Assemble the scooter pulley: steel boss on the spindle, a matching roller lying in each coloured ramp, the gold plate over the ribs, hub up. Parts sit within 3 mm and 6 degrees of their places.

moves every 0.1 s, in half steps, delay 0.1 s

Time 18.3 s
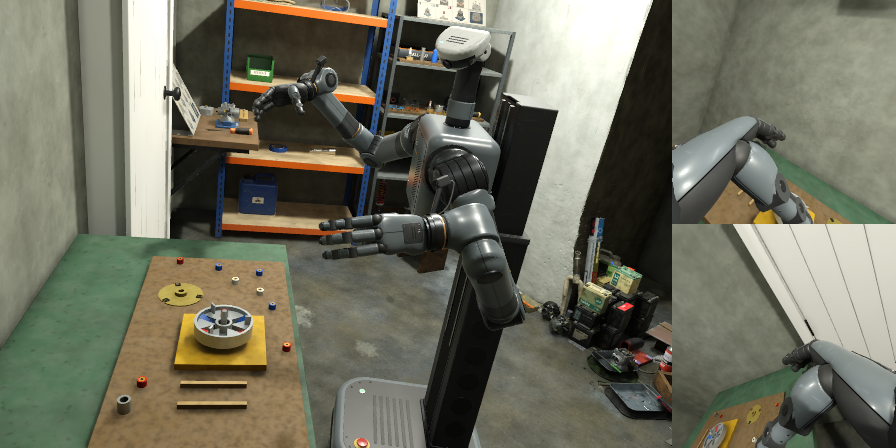C523 R467576612498538408400504504096t517487622i529606624m506607625r482607621e546618694 L512594460417541539552528581096t517513622i529394624m506393625r482393621e607647505

hold
Lm500502500
Lm500519499r501511502
Lm500544486r504542495
Li500501500m500554464r505563468
Lm500540458r503550450
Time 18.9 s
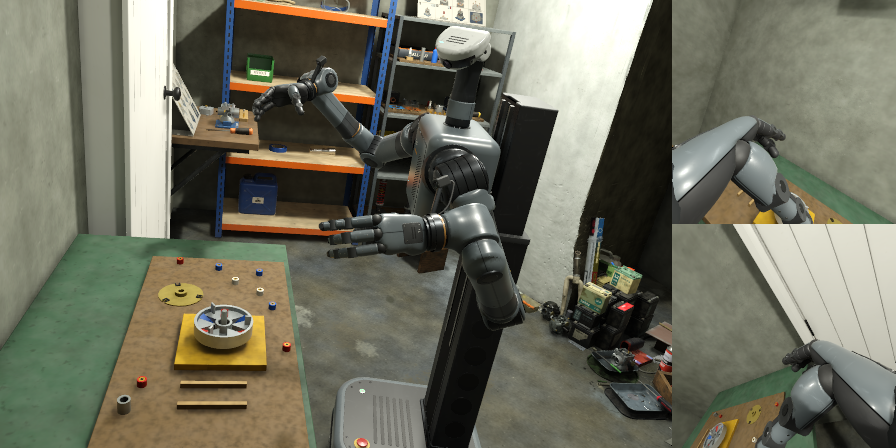C523 R467576612498538408400504504096t517487622i529606624m506607625r482607621e546618694 L512594460417541539552528581085t517513622i529394624m506428616r485424620e607647505

Lm500517470r501522458
hold
Lm500501494r500501493
Lm500500496r500500495
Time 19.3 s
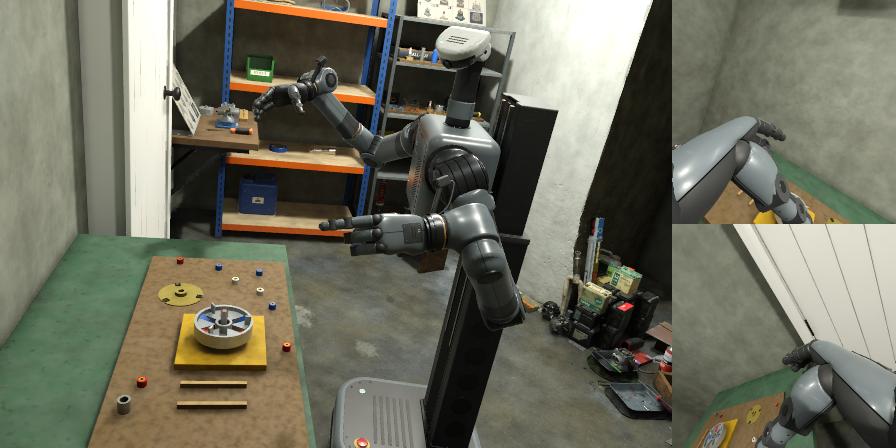C523 R467576612498538408400504504096t517487622i529606624m506607625r482607621e546618694 L512594460417541539552528581071t517513622i529395624m506456579r487461571e607647505

L499498502502500501500m500500497r500499496
L494492504507504505500
L485480509514508513500e493500491
L477466512524512521500e492498483
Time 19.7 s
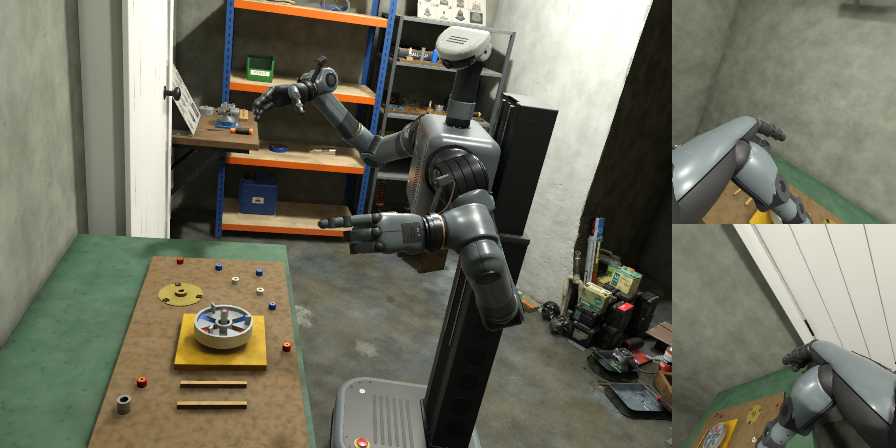C523 R467576612498538408400504504096t517487622i529606624m506607625r482607621e546618694 L511593461417537542552527581071t517513622i529395624m506456575r487460567e607647504

L470454513535518526500e486498477
L465444515545522533500e478498471
L462436512557526536500e474498469
L462430503570532535500e470496463
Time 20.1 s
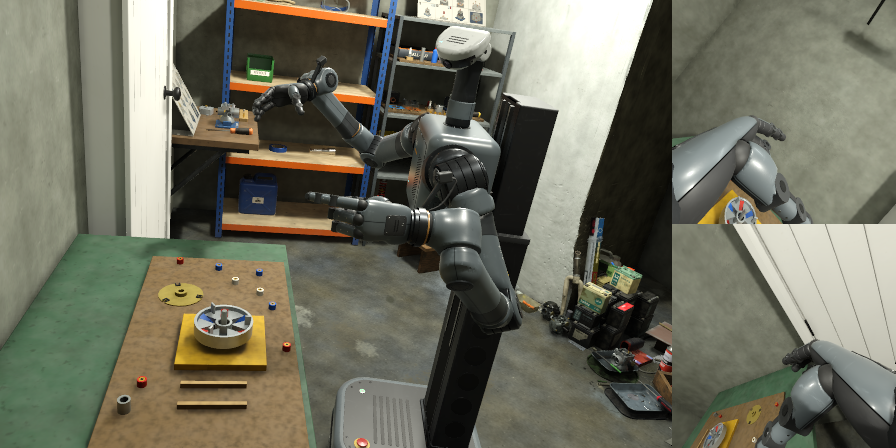C523 R467576612498538408400504504096t517487622i529606624m506607625r482607621e546618694 L504581464420504560560515579071t517513622i529395624m506456575r487460567e604646499

L460428491581536533500e466492459
L452434475591538531500e462492457
L441446455601540524500e458488456
L428464434613542516500e454484456
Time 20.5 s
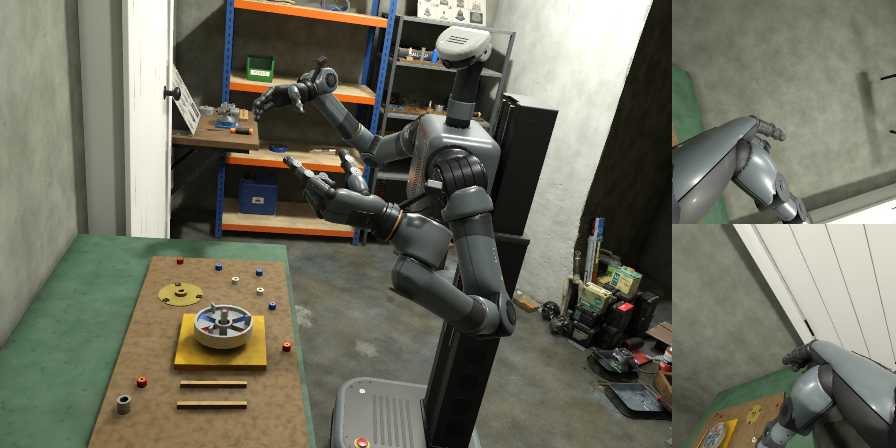C523 R468576612498538408400504504096t517487622i529606624m506607625r482607621e546618694 L496564461444446563580487559071t517513622i529395624m506456575r487460567e597645490

L412486412624540510500e449482456
L393512390634538504500e440480457
L375542376645534498500e431476457
L366572372651530494500e428472460
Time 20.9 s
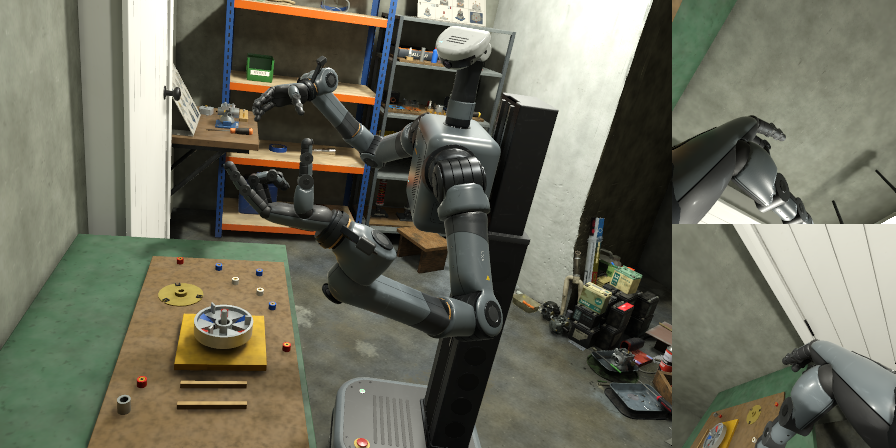C523 R467576612498538408400504504096t517487622i529606624m506607625r482607621e546618694 L476561438461408503592461503071t517513622i529395624m506456575r487460567e585641479

L368598383653522490500
L375620406648516486500
L389632430642508485500
L407636453634498484500e438456473
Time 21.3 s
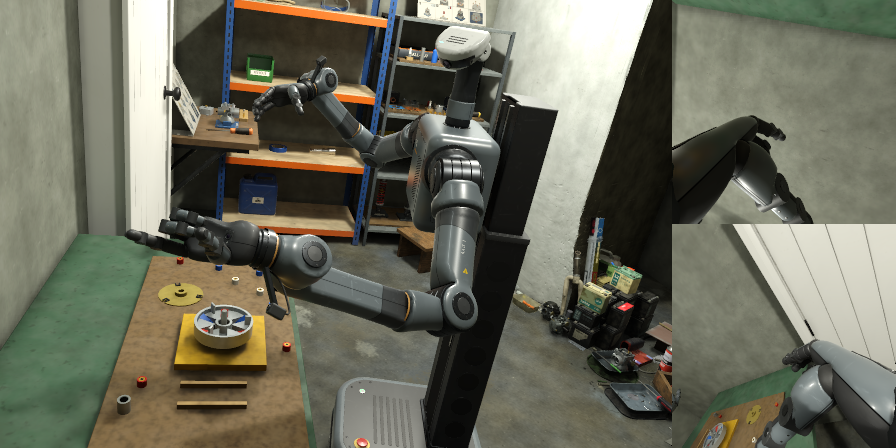C523 R467576612498538408400504504096t517487622i529606624m506607625r482607621e546618694 L447586411450455426586483452071t517513622i529395624m506456575r487460567e568634472

L429632473624490482500e446452474
L453620488613484481500e454450476
L472604499600480480500e461452479
L489588506587476481500e466456483
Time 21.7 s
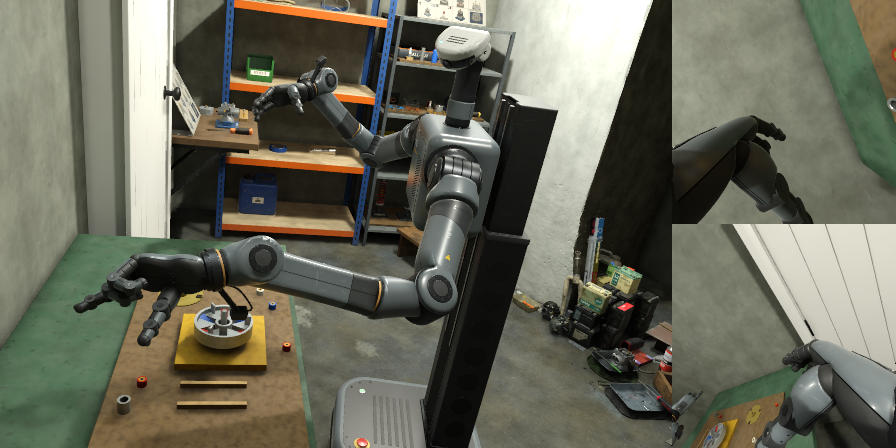C523 R467576612498538408400504504096t517487622i529606624m506607625r482607621e546618694 L433616406457536417590515460071t517513622i529395624m506456575r487460567e556625467

L498568510575476483500e471460487
L504552511561476485500e475466491
L509538510547478488500e482472492
L510524507535482489500e487478494
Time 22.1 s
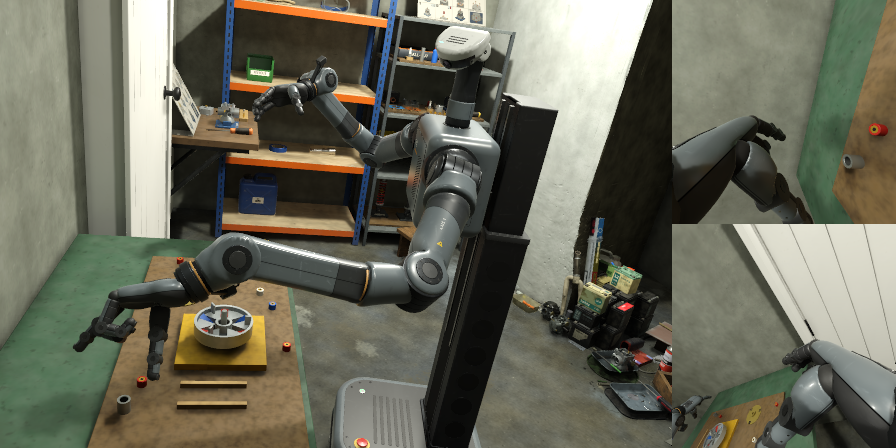C523 R467576612498538408400504504096t517487622i529606624m506607625r482607621e546618694 L433632409477578441597518487071t517513622i529395624m506456575r487460567e549617464

L508514506525488493500e490486498
L503506503512494497500e496494500
hold
L500500500
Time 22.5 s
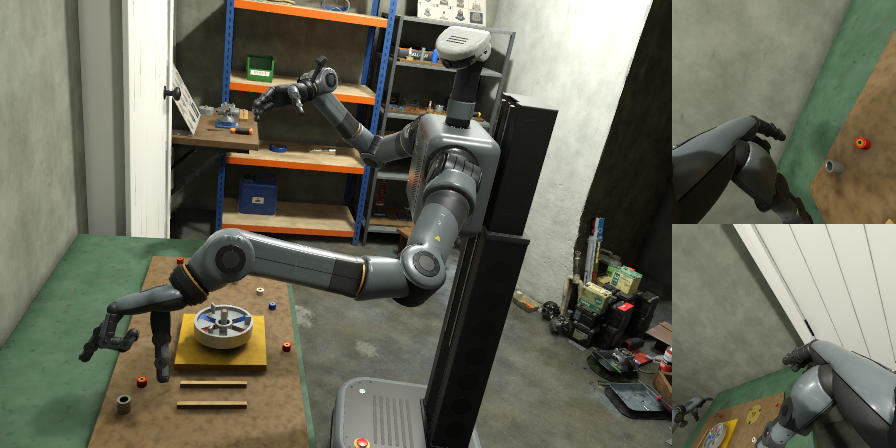C523 R467576612498538408400504504096t517487622i529606624m506607625r482607621e546618694 L435636410485587453599515497071t517513622i529395624m506456575r487460567e547614463

hold
hold
L499518506500514500500t500496501i499509501
L499540513500530500500t500490502i499515502
L501550513499534502500t500490501i499515501
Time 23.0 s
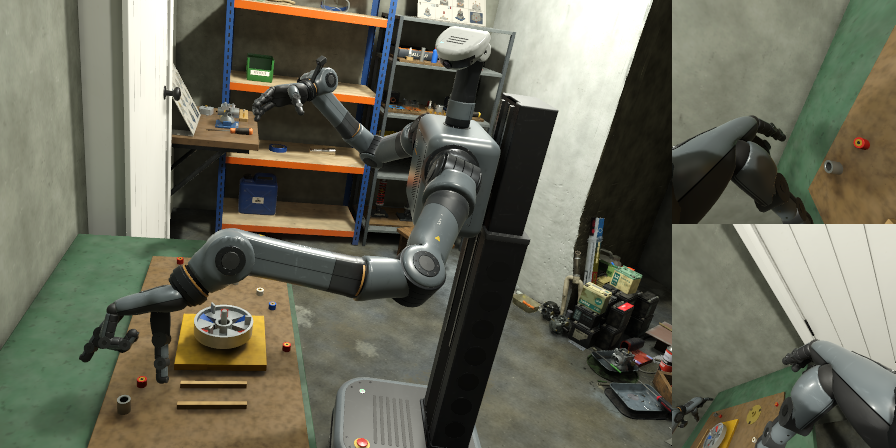C523 R467576612498538408400504504096t517487622i529606624m506607625r482607621e546618694 L435637411483587453599515493068t517512622i529398624m506456575r487460567e547614463

L499548513499530502500t500488500i499513500
L500538509500518500500t500488500i499511500
L499520506500508500500t500488500i499512500
L499510502t500486500i499512500
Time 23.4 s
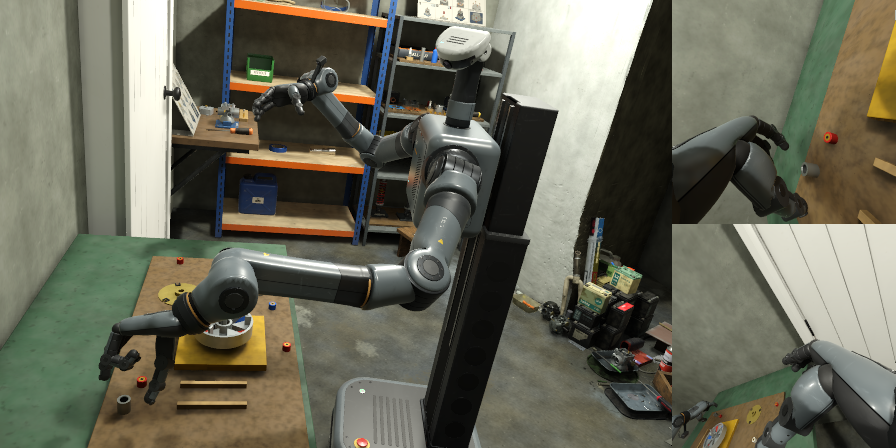C523 R467576612498538408400504504096t517487622i529606624m506607625r482607621e546618694 L434647413473586457595516472044t517497623i527417625m506456575r487460567e549615463

L500504500t500488500i500505500
Lt500490500i500504500
Lt500502500i500504499
Lt501491498i499517496m500500498r500500498
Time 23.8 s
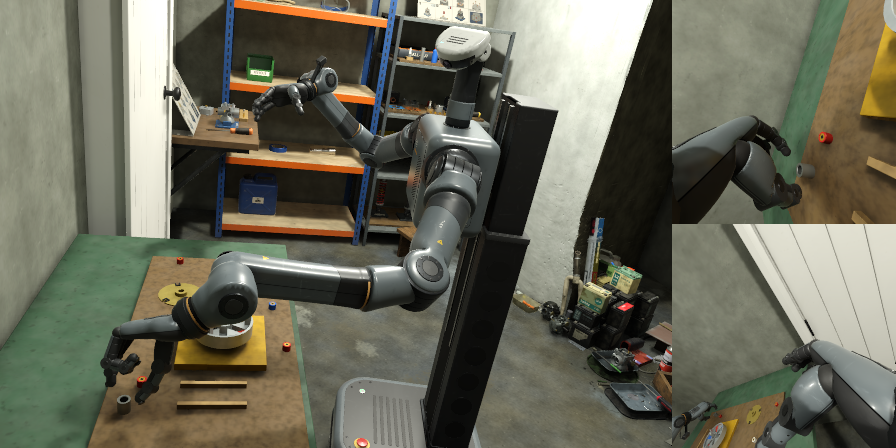C523 R467576612498538408400504504096t517487622i529606624m506607625r482607621e546618694 L434648414473586457595516471024t517482624i526426625m506456575r487460567e549616463

Lt500498500i500501500m500500499r500500499
Lt500497500i500499501r500500501
Li501492502m500500501r500500501
L500500500t499500500
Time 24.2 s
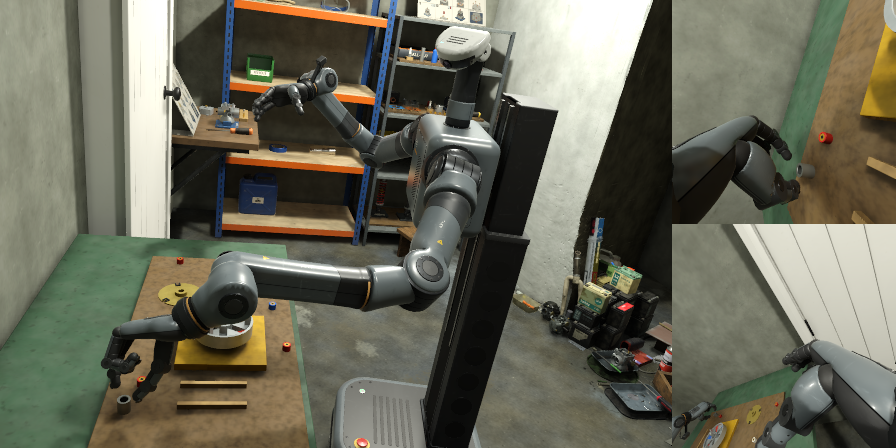C523 R467576612498538408400504504096t517487622i529606624m506607625r482607621e546618694 L434648414473586457595516471018t517479623i525433624m506456574r487460566e549616463

L500504500
L500510500
L502516501
L502518501t500497500i500503500
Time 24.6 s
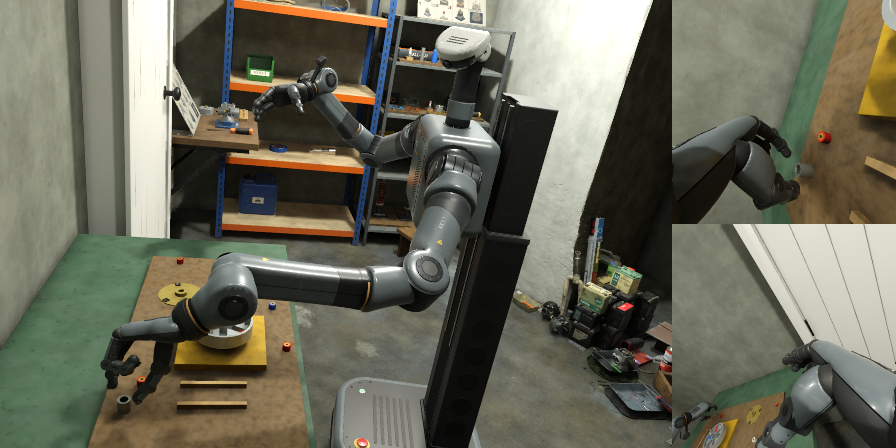C523 R467576612498538408400504504096t517487622i529606624m506607625r482607621e546618694 L434649413473586457595516471020t517479623i526429625m506456575r487460567e549616464

L500516500t500495500i499506500
L500514500
L500510500t500496501i499506500
Lt500497501i499506500
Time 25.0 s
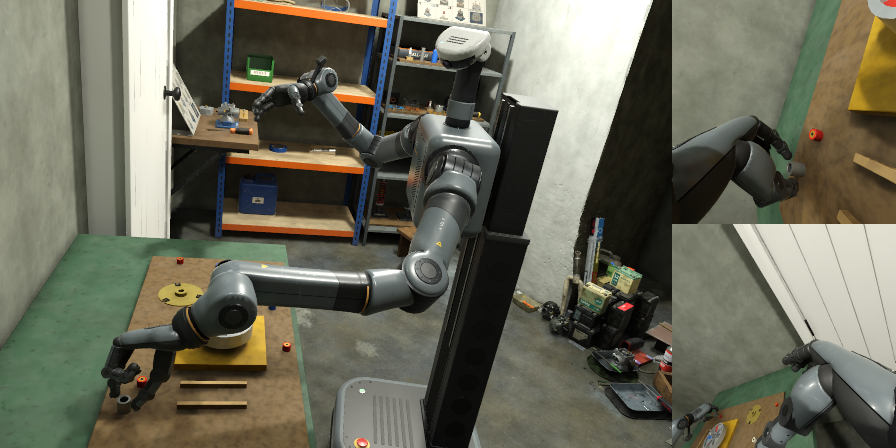C523 R467576612498538408400504504096t517487622i529606624m506607625r482607621e546618694 L434653414473586458595516471013t517475623i525434625m506456575r487460567e549617464

L500502500t500496500i499506500
Lt500494500i499507500
Lt500498499i500503499
Lt501494498i500506497m500500499r500500499
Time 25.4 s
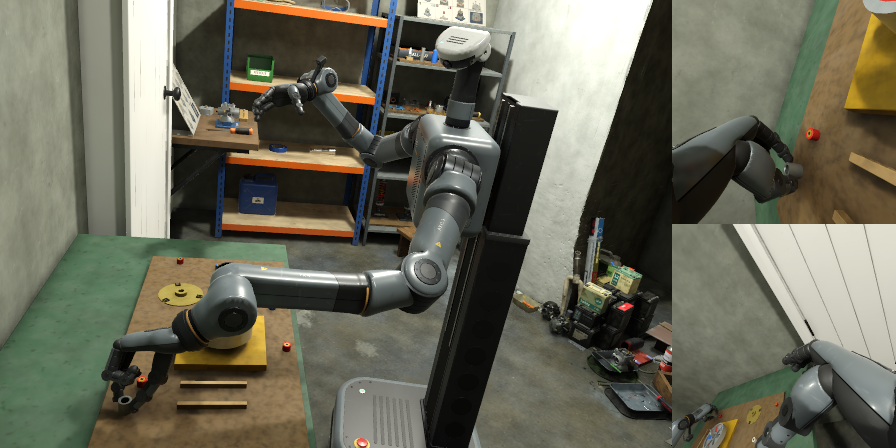C523 R467576612498538408400504504096t517487622i529606624m506607625r482607621e546618694 L434654414473586457595516471007t516471624i525439626m506456575r487460567e549618465

Lt501490497i499509496m500500497r500500497
Lt501489497
Lt502490498i499509497m500500497r500500497
Lt503490498i499510497m500500497r500500497
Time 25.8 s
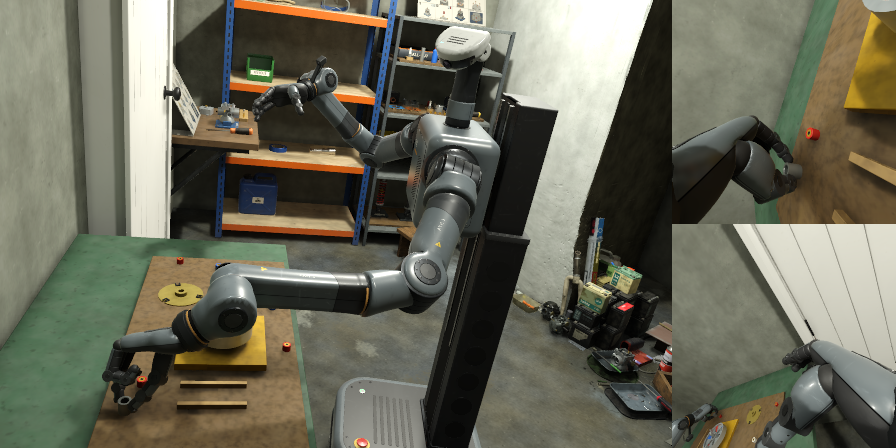C523 R467576612498538408400504504096t517487622i529606624m506607625r482607621e546618694 L434654413473586457595516471005t515470623i525441625m506456572r487460564e549618465

L502496501m500500497r500500497
L503488503500502500500m500500497r500500497
L505478509500504500500t502490497m500500497r500500497
L518468528500514500500m500500497
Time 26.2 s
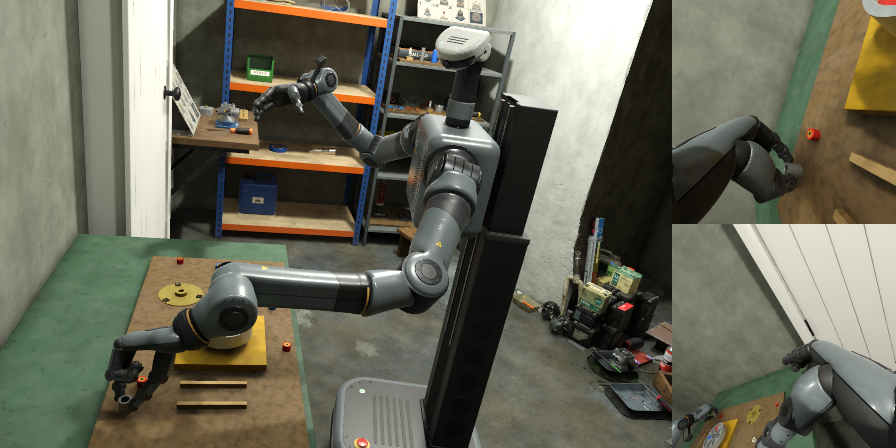C523 R467576612498538408400504504096t517487622i529606624m506607625r482607621e546618694 L435653414473586458594516471005t516470624i525441625m506456569r487460561e550617464

L533460549501524498500m500500497r500499498
L544454569501530498500
L552452581502534501500t503490498i499511496m500499498r500499499
L556456588502536501500
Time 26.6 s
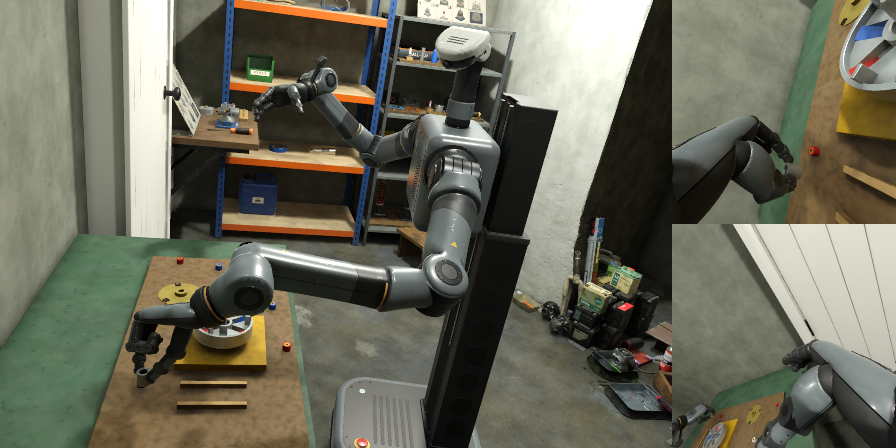C523 R467576612498538408400504503096t517487622i529606624m506607625r482607621e546618694 L440645424467586462589515457005t516470623i525441625m506456565r487459558e559616461

L555458589501534498500r500499499
L557462590501534498500
L557464590503534499500
L554470587503534499500
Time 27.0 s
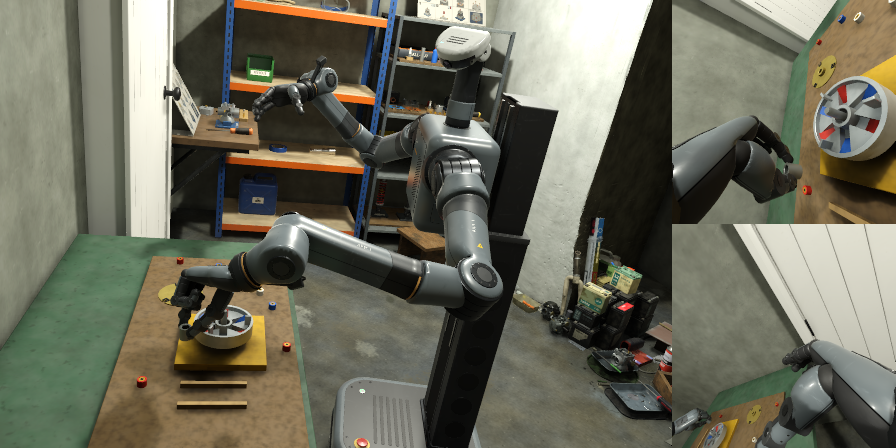C523 R467576612499538408400504503096t517487622i529606624m506607625r482607621e546618694 L452636443458586471575515436006t516470624i525441625m506455564r487458557e574615459

L549476578501532498500
L536488557501524498500
L522500536502514501500
L510506517
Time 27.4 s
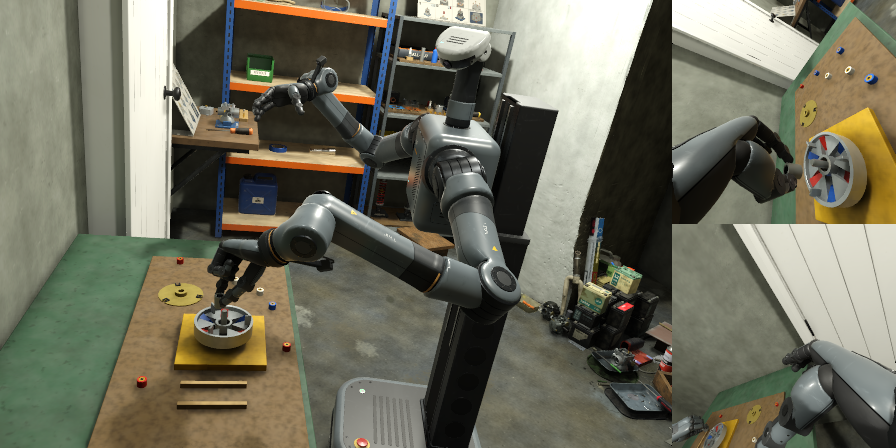C523 R467576612498538408400504503096t517487622i529606624m506607625r482607621e546618694 L462631460453586481559515421006t516470624i525441625m506455564r486458557e581616460

L502508505
L500506500501500498500
hold
hold
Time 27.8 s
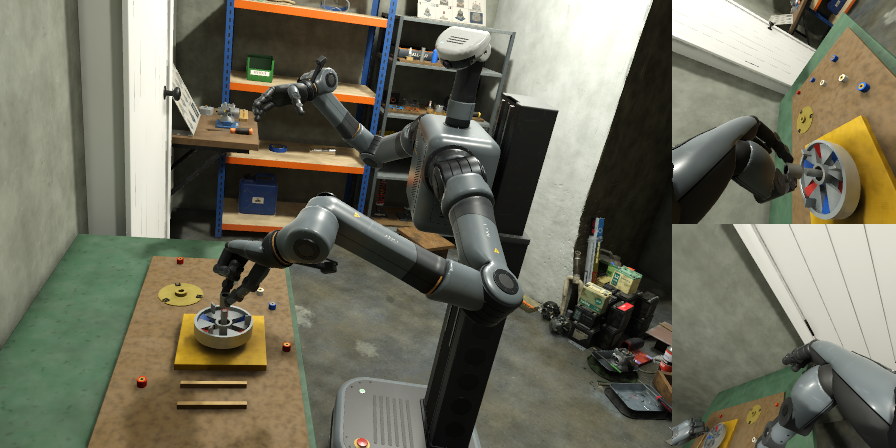C523 R467576612498538408400504504096t517487622i529606624m506607625r482607621e546618694 L463632462453587483557516420006t516470624i525441625m506455564r486458557e582617461

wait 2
L501504503499500502500
L501508503500500504500
L501514503
L501516503
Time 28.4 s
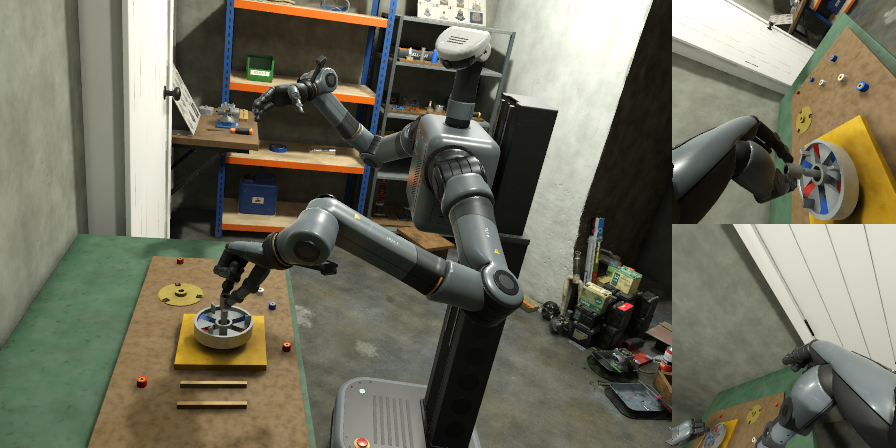C523 R467576612498538408400504504096t517487622i529606624m506607625r482607621e546618694 L464633462452586483557516420006t516470624i525441625m506455564r486458557e583618461

L499518502499500502500
L500520500
L500524500
L500528500
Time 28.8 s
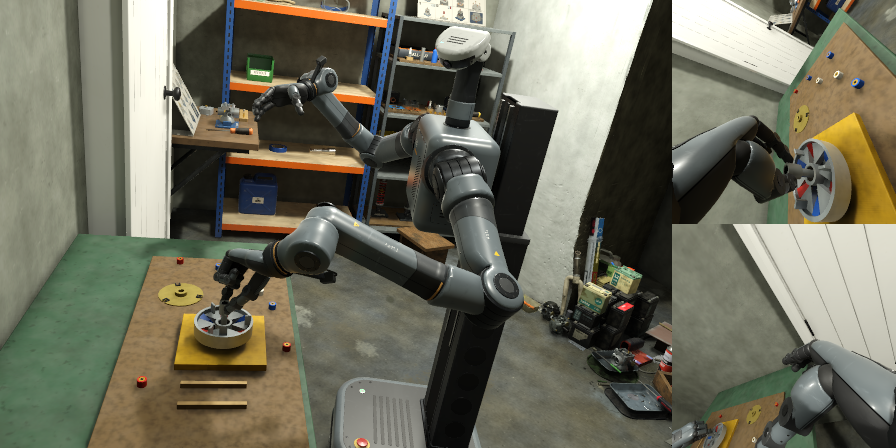C523 R467576612498538408400504504096t517487622i529606624m506607625r482607621e546618694 L463637463451585483557517420006t516470624i525441625m506455564r486458557e584620462

L500526500
L502520501
L500512500
L498508499
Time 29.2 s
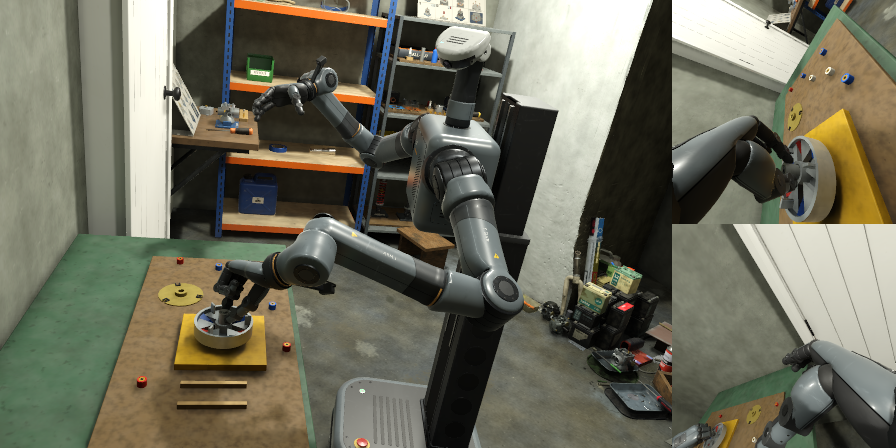C523 R468576612498538408400504504096t517487622i529606624m506607625r482607621e546618694 L464642463451585483557517420005t517470624i524442625m506455564r486458557e585622463

hold
hold
L499502497
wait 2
Lt501492498i499506498
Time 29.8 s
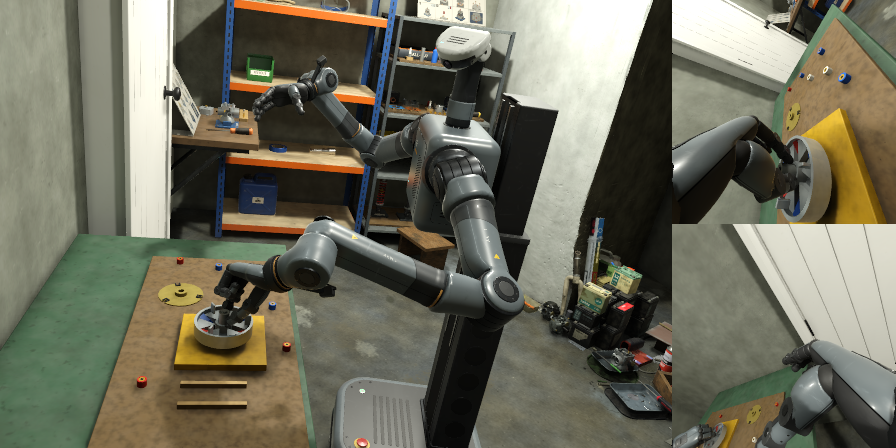C523 R468576612498538408400504504096t517487622i529606624m506607625r482607621e546618694 L464644463451585483557517420005t517470624i524442624m506455564r486458557e585622464

Lt501497499i500502499
Lt500501500i500499500
Lt500502500i500499500
Lt500502500i500499500
Lt500503500i500498500
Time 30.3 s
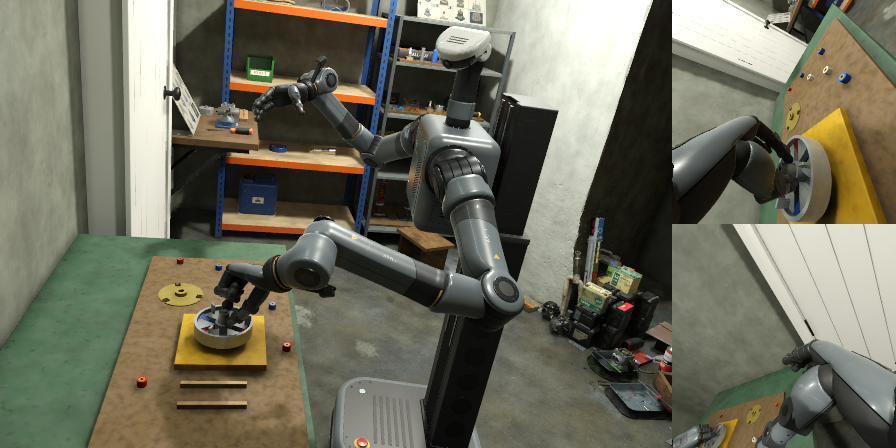C523 R468576612498538408400504504096t517487622i529606624m506607625r482607621e546618694 L464644463451585483557517420007t517471624i525440625m506455564r486458557e585622464

L498500499t500506500i501493500m500500502r500501502
Lt500506500i501492500m500501505r500501505
Lt500505500m500502507r500502506
Lt501500500i500498500m500501507r500501506
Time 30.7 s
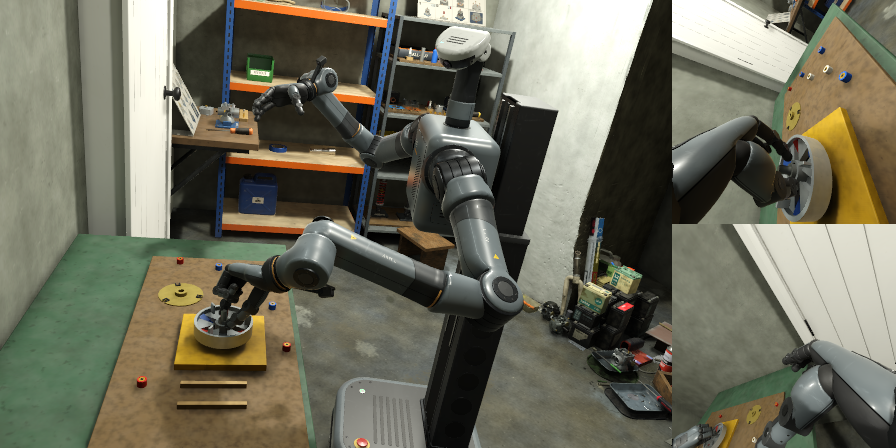C523 R467576612498538408400504504096t517487622i529606624m506607625r482607621e546618694 L463644463451585483557517420015t517476624i525434625m506455566r487459559e585622464

Lt500498500m500500505r500501505
L500492500m500500503r500500503
L502482501m500500502
L511470500500502500500r500500501
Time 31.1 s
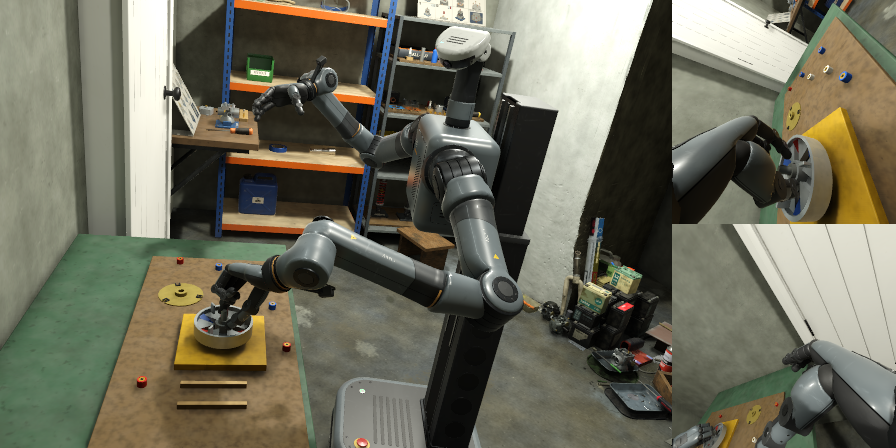C523 R467576612498538408400504504096t517487622i529606624m506607625r482607621e546618694 L463643463451585483557517420015t517476624i525432625m506456574r487460566e585622463

L526468500501504498500
L558490501501508498500e545494507
L590516500501512498500
L605532500499512497500
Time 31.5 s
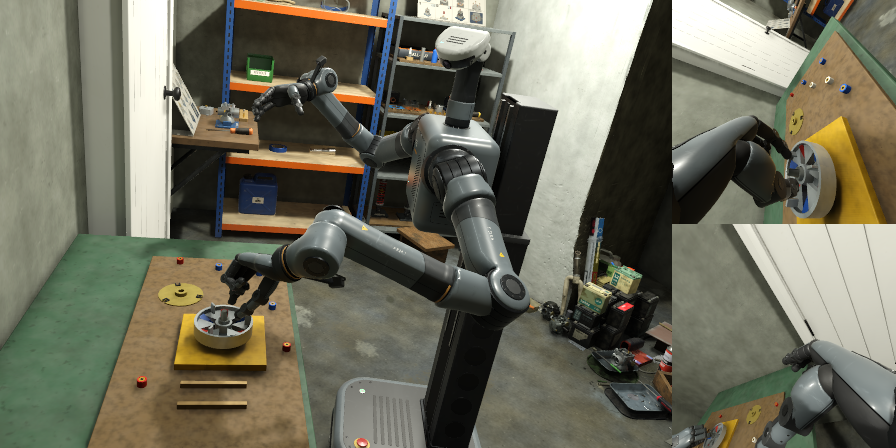C523 R467576612498538408400505504096t517487622i529606624m506607625r482607621e546618694 L470638463451586485554517418015t517476624i525432625m506456575r487460567e589620464

L600540500499512497500
L576542500501510498500
L549540502501506498500
L526532500
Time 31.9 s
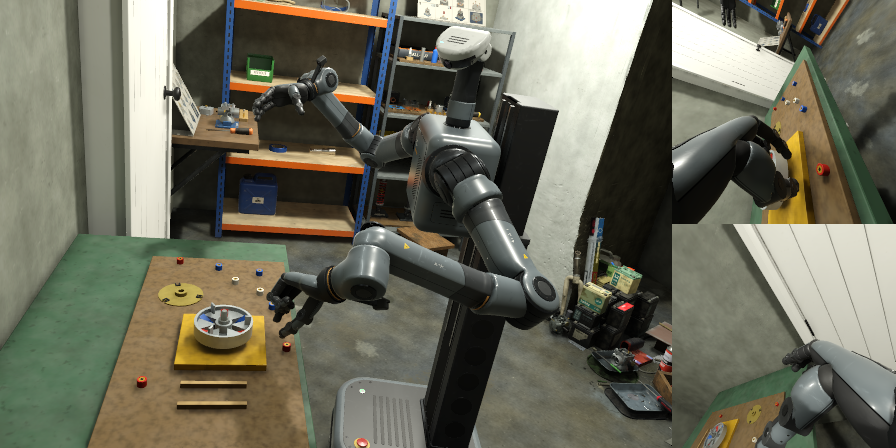C523 R468576612498538408400504503096t517487622i529606624m506607625r482607621e546618694 L490646463450586489548516414015t517476624i525432625m506456575r487460567e606624472

L511522500i500499500
L503510499
L500504500
hold
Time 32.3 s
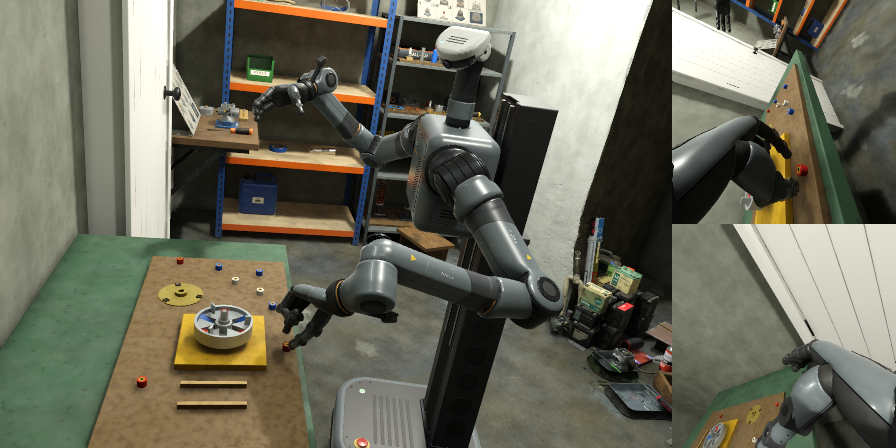C523 R467576612498538408400504504096t517487622i529606624m506607625r482607621e546618694 L494651463451586489547516413015t517476624i525431625m506456575r487460567e609625475

hold
L500500500
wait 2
L497504501
L497510501
L496514500
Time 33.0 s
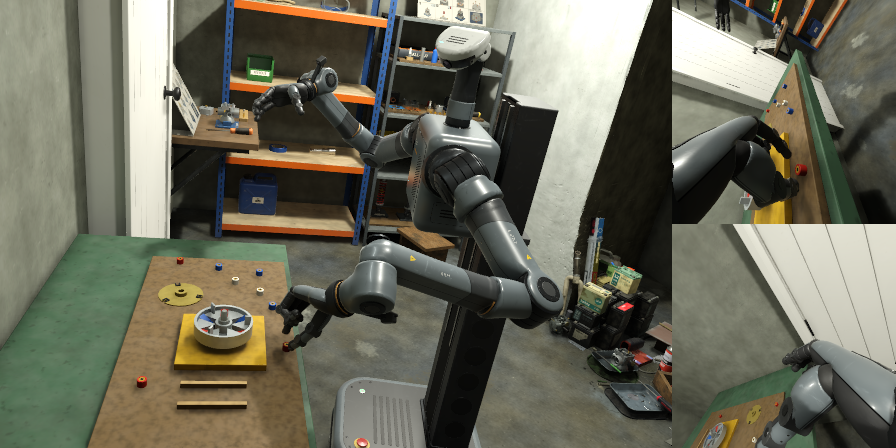C523 R467576612498538408400504504096t517487622i529606624m506607625r482607621e546618694 L494652463451586489547516413016t517476624i526431625m506456575r487460567e609625475

L496516500t500497500i500502500
L498516499t500495500i500504500
L500514500t500495500i500504500
L500510500t500496500i500504500
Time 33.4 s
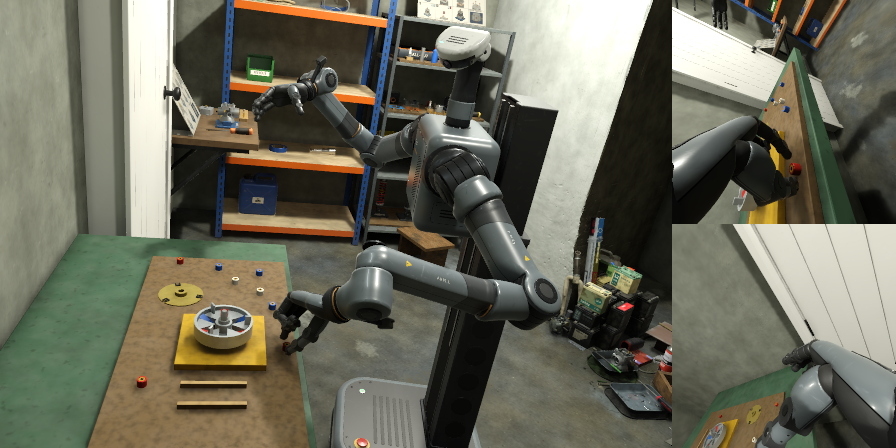C523 R467576612498538408400504504096t517487622i529606624m506607625r482607621e546618694 L493655464451586489547516413012t517473624i525433625m506456575r487460567e608626475

L500506500t500496500i499504500
Lt501496500i500504500
Lt501495500i500505500
L500504500501502498500t501495500i499505500
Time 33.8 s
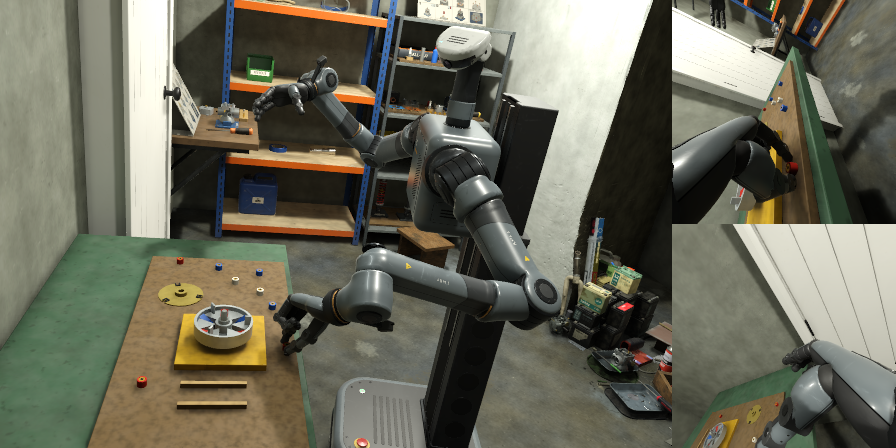C523 R468576612498538408400504504096t517487622i529606624m506607625r482607621e546618694 L493656463451586489547515413005t516469624i525438625m506456575r487460567e608626475

Lt501499500i500501500
Lt502496498i500504498m500500499r500500499
L500502500t502495498i500505498m500500497r500500497
L499492502t502493498i500506498
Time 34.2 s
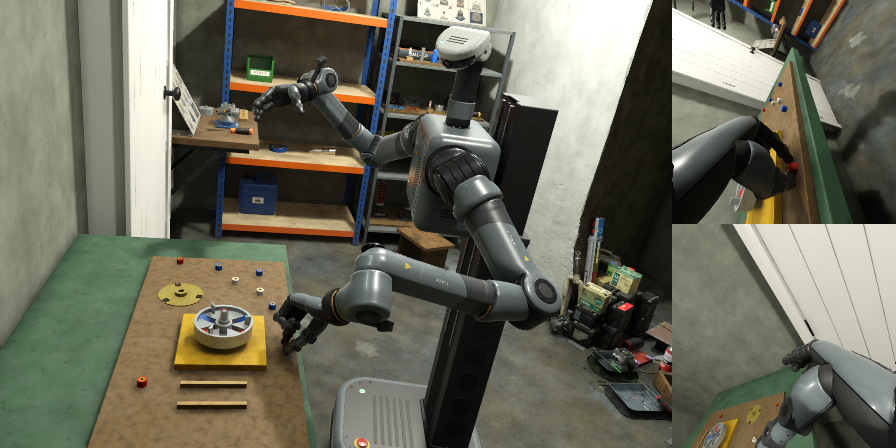C523 R467576612498538408400504504096t517487622i529606624m506607625r482607621e546618694 L493656464451587489546515413003t515468624i525440625m506456574r487460567e608626475

L493480506502498496500m500500497r500500497
L473468521506488476500t501496499i500504499m500500497r500500497
L450464539514478454500m500500497r500499498
L429470558519472441500
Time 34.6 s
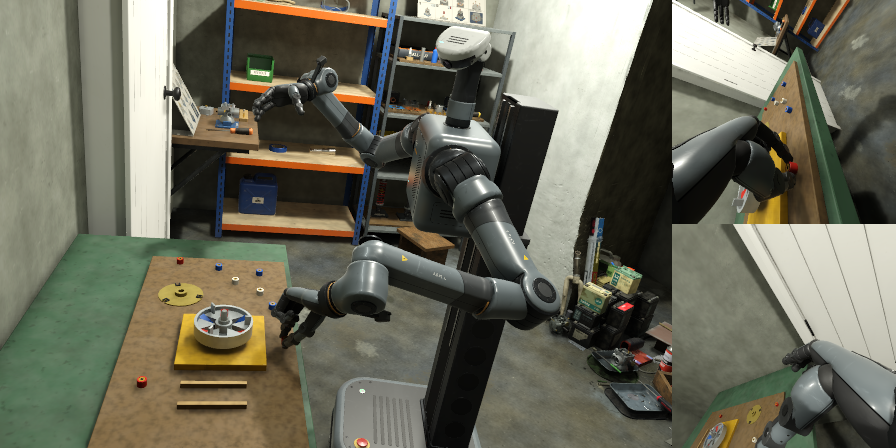C523 R468576612498538408400504504096t517487622i529606624m506607625r482607621e546618694 L491652466458590490551514415002t516467623i525440625m506456570r487460562e605623471

L418482567525470437500
L416494568529468438500
L418502567531468439500
L419514565536468442500
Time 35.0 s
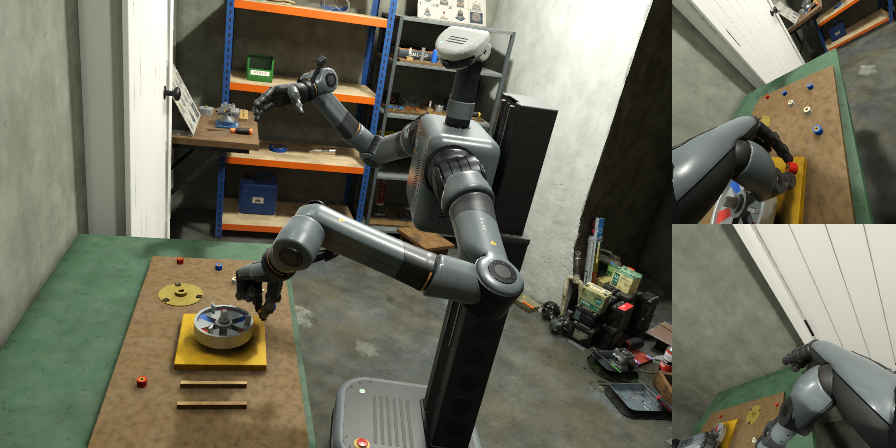C523 R467576612498538408400504504096t517487622i529606624m506607625r482607621e546618694 L476649479505600503571499429002t516467623i525440625m506456569r487459562e577611458

L420524563539468445500t501495499i500505498
L436532557534474456500i500506498r500500499
L455536544525482472500m500500499
L477530527515490487500t501494499
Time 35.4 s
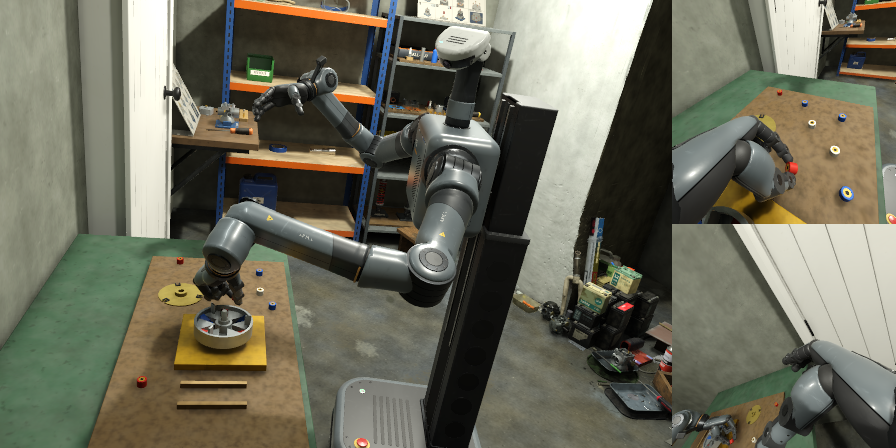C523 R467576612498538408400505504096t517487622i529606624m506607625r482607621e546618694 L461653493540586532581483444002t516467623i525440625m506456569r487459561e549612462

L493520512r500499499
L498510504t501495499i499505499
L499506502t502496499i500504499
L499504502500500500500t501496499r500500501
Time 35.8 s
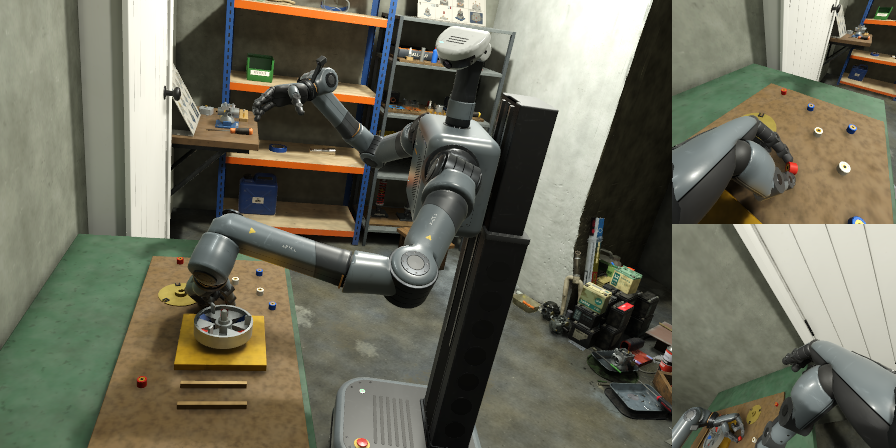C523 R468576612498538408400504504096t517487622i529606624m506607625r482607621e546618694 L458657497543581539582482446002t516467623i525440625m506456568r487458560e545615465

L500504500m500500501
hold
hold
Lt501497500i500502500
Lt500499500i500501500m500500499
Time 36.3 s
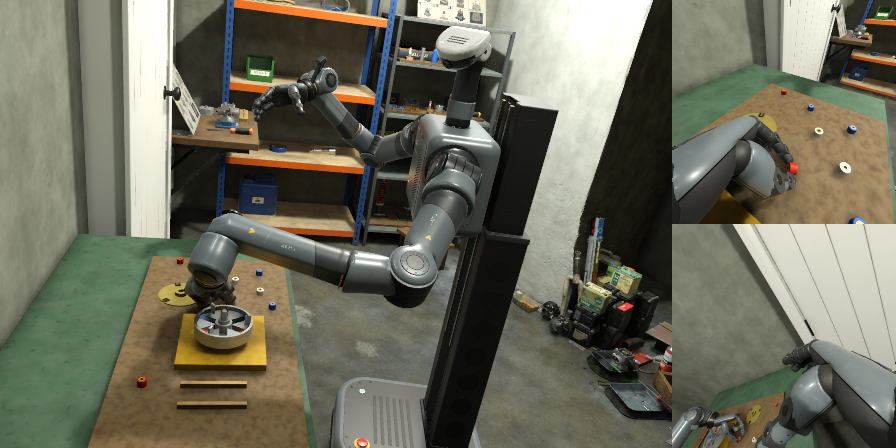C523 R468576612498538408400504504096t517487622i529606624m506607625r482607621e546618694 L457657497543581539582482446003t516468624i525441625m506456568r487458561e545615465

Lt500501500i500499500
Lt500502500i500498500
Lt500502500i500497500
Lt500503500i500496500
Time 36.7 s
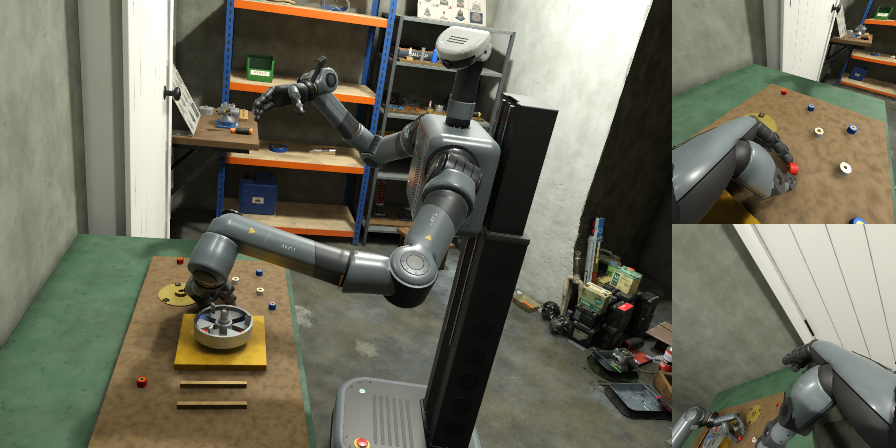C523 R468576612498538408400504504096t517487622i529606624m506607625r482607621e546618694 L457657497543581539582482446004t516470624i525441625m506456568r487458561e545615465

Lt500504499i501494500
Li501493500
Lt500502500i501493501
hold
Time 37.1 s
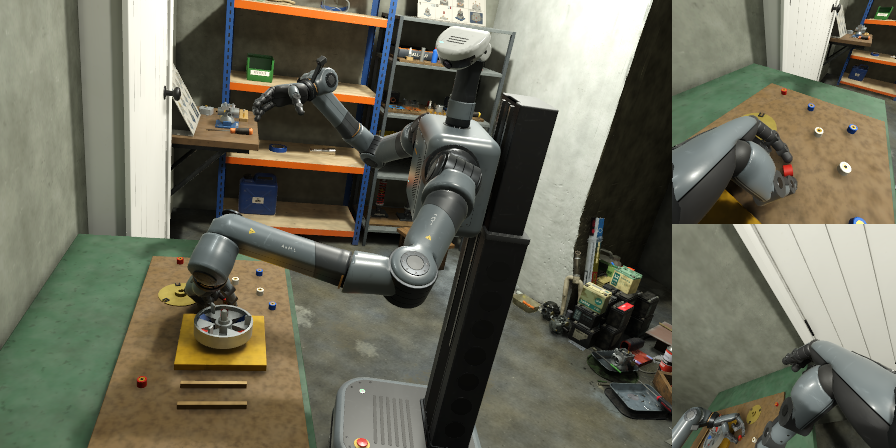C523 R468576612498538408400504504096t517487622i529606624m506607625r482607621e546618694 L457657497543581539582482446010t516473623i525438623m506456568r487458561e545615465

L502498501500498500500t501501501i501492502m500500503r500501502
L502488501500496500500t501501500i501492502m500500505r500501504
L503480499497482501500t501500500i501493501m500500505r500501504
L504478495496454505500i500501500m500500504r500501503
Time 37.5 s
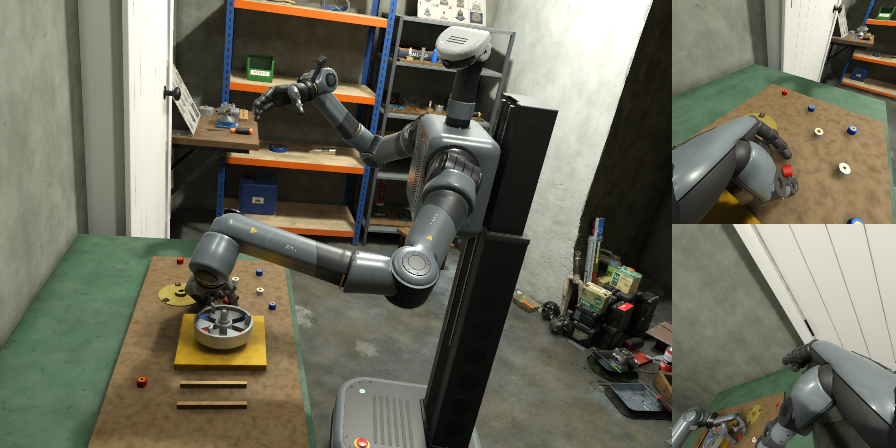C523 R467576612498538408400504504096t517487622i529606624m506607625r482607621e546618694 L458656497543581540583482448015t516475624i526430625m506457570r487459563e546615465

L509480495494436504500i499504500
L512482497494430504500r500500501
L512488498494430504500
L510492502492430503500
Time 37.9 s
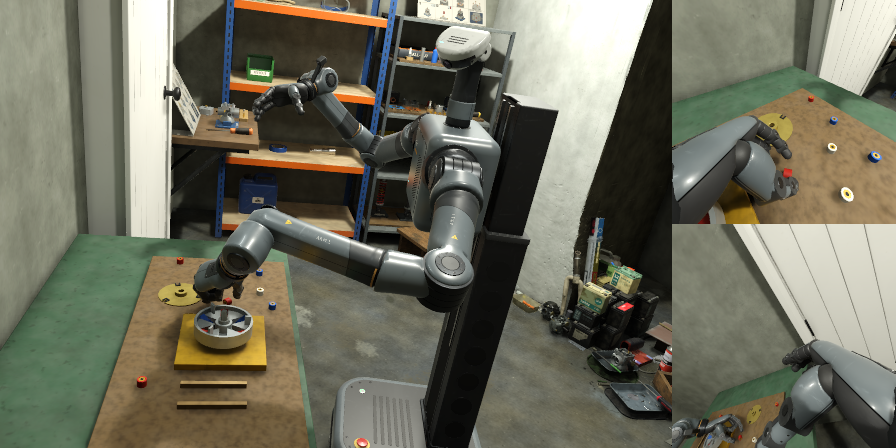C523 R468576612498538408400504503096t517487622i529606624m506607625r482607621e546618694 L458652496521584550598483488014t517474624i525432625m506457574r487460566e562611458

L509494504493430501500
L511496505494430499500m500500501
L509498504494428499500
L507500505492428499500
